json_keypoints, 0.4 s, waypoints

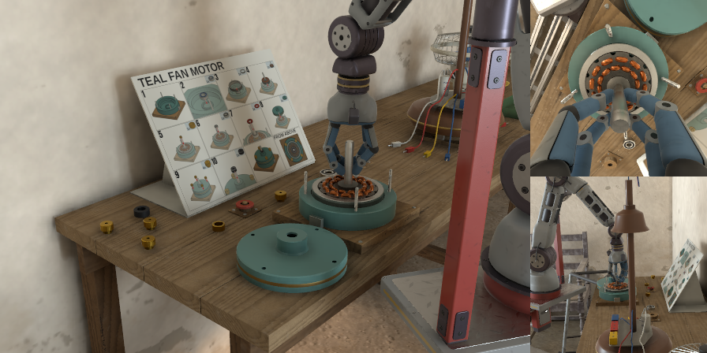R 672 172 108, 1 0 -100, 32 95 1, 9, tips 18 -12 145, 18 13 146, -18 4 145, -18 -5 145. Base. Camera -348 608 530, 90 -23 -38, -26 -97 0
{"arm": {"points": [670.2, 171.7, 227.9, 666.9, 158.5, 107.8, 676.1, 185.6, 108.0], "thumb": [18.3, -11.5, 145.0], "index": [18.4, 13.1, 145.6], "middle": [-18.4, 4.0, 144.9], "ring": [-18.4, -4.5, 144.9]}, "base": [0.0, 0.0, 0.000]}

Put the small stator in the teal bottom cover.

{"arm": {"points": [670.6, 172.2, 226.9, 667.4, 162.3, 106.8, 674.6, 183.5, 107.0], "thumb": [18.3, -11.7, 145.0], "index": [18.4, 12.6, 146.1], "middle": [-18.4, 3.6, 145.5], "ring": [-18.4, -4.1, 145.4]}}
